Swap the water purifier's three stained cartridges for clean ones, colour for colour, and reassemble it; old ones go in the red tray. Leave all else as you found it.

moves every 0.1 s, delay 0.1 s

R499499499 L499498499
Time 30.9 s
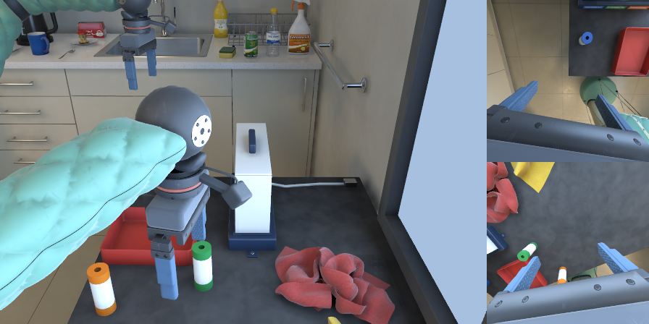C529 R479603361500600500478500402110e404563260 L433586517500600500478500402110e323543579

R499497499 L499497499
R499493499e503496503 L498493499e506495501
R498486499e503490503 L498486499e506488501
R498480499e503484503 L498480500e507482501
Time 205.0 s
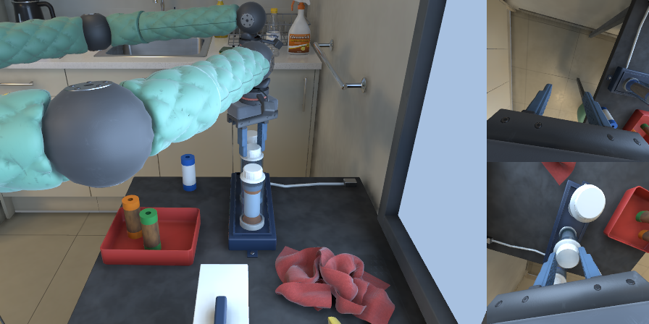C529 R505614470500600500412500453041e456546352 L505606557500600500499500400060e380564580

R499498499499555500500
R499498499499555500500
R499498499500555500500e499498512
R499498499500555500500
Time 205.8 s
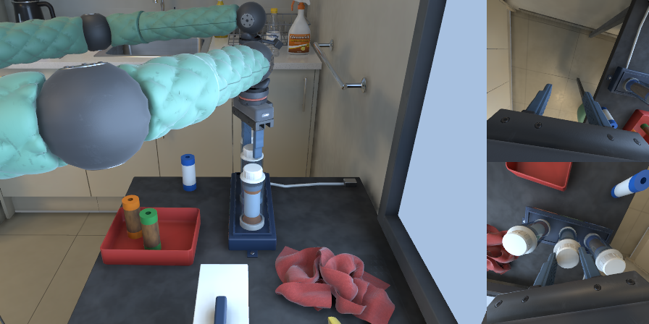C529 R505614470500600500462500593041e455541353 L505606557500600500499500400060e380564580

R499498499499555500500
R499498499500555500500
R499498499500555500500
R499498499499555500500e498497514
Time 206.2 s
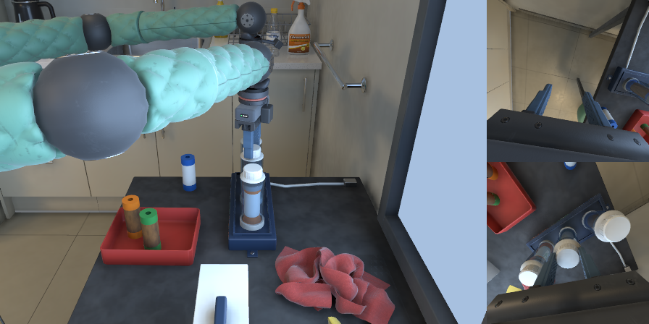C529 R505614470500600500543500590041e455538353 L505606557500600500499500400060e380564580

R499498499500555500500
R499498499500555500500
R499498499500550500510
R499498498500533500509
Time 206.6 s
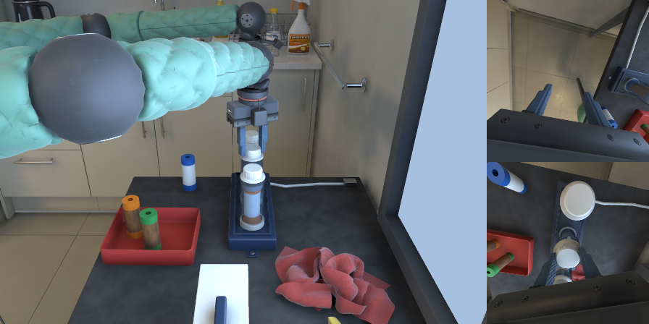C529 R505614470500600500592500539041e454534354 L505606557500600500499500400060e380564580

hold
hold
R499498499500496500500
R499498499500477500500
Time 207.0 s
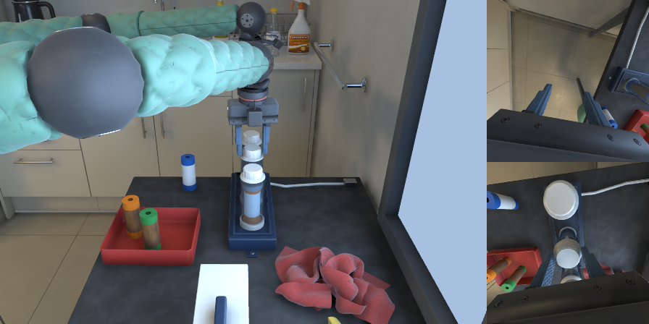C529 R505614470500600500599500512050e454533355 L505606557500600500499500400060e380564580

R499499499500456500500
R499499498500447500500
R499499499500446500500
R499498499500445500500
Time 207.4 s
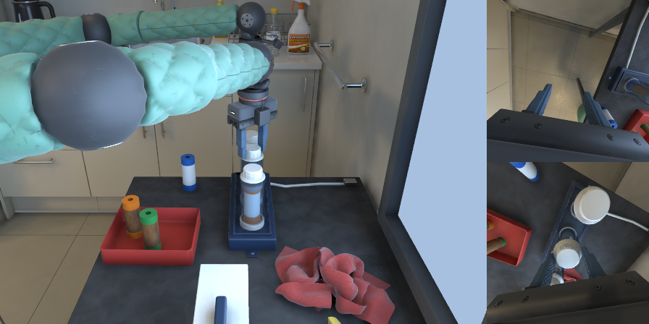C529 R505614470500600500572500569050e455536354 L505606557500600500499500400060e380564580

R499498499500445500500e501514509
R499498499500445500500
R499498498500445500500
R499499498500446500500
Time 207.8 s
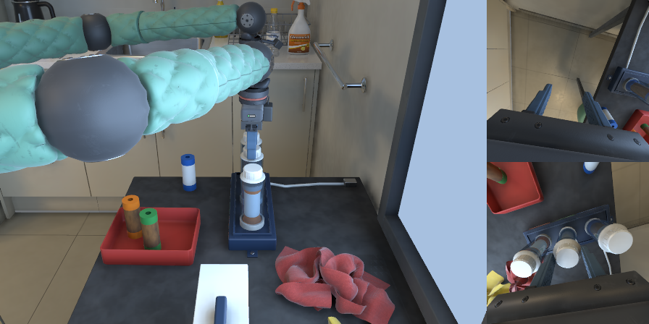C529 R505614470500600499498501600050e455539354 L505606557500600500499500400060e380564580

R499498499501444500500
R499499499501445500500
R499499499500446500500
R498498499500444500500
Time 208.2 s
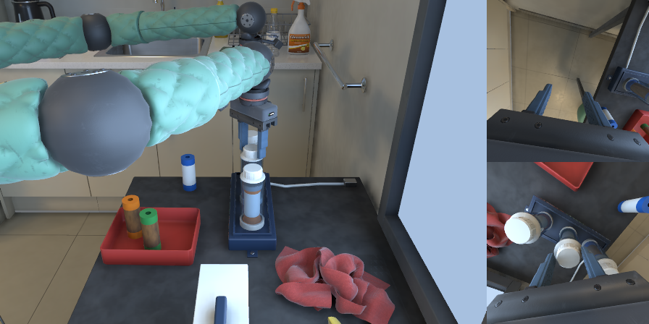C529 R505615469500600500424500566050e456543352 L505606557500600500499500400060e380564580

R498498499500445500500e500509510
R499499499500446500500
R499498500500445500500
R499498499500445500500
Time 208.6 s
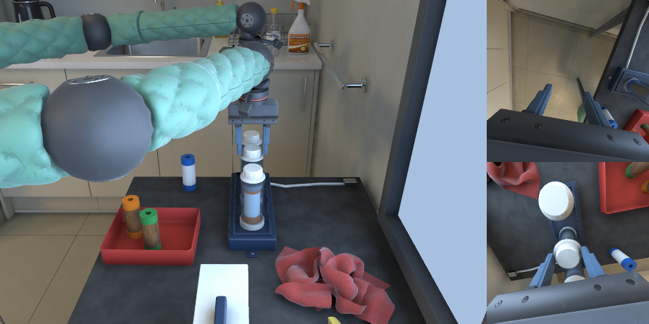C529 R505615470500600499401500487050e456545352 L505606557500600500499500400060e380564580

R499498499501445500500
R499499498500446500500
R499499498500445500500
R499498499500445500500
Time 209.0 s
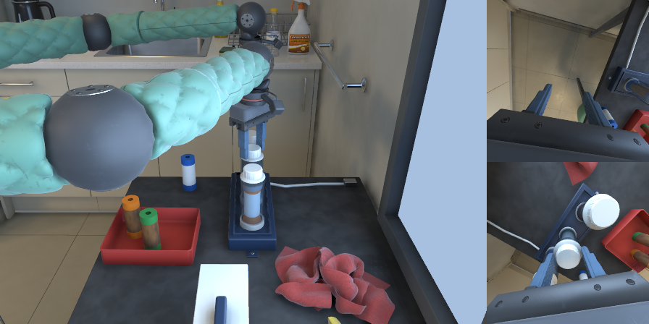C529 R505615469500600499442500418050e456547352 L505606557500600500499500400060e380564580

R499498499500449500500
R499498499500468500500
R499498499500489500500
hold
